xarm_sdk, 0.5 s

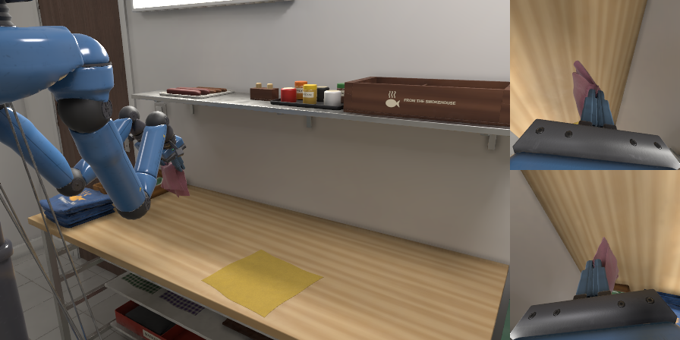R 596 -12 268, 50 8 -86, -85 22 -48, 3. L 625 104 265, 43 -25 -87, 84 -23 48, 3. Base. Camera -509 -1057 724, 80 51 -30, 54 -84 -2
right.set_servo_cartesian([596.3, -12.3, 268.0, -151.0, 10.4, -98.8])
right.set_gripper_position(27)
left.set_servo_cartesian([625.2, 103.6, 264.8, 150.9, 6.4, 71.2])
left.set_gripper_position(28)
base.move(0.0, 0.0, 0.0)

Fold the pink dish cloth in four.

right.set_servo_cartesian([595.1, -9.9, 268.8, -150.9, 10.2, -98.8])
right.set_gripper_position(51)
left.set_servo_cartesian([624.1, 106.3, 265.3, 150.8, 6.5, 71.3])
left.set_gripper_position(0)
base.move(-0.1, 0.2, 0.0)
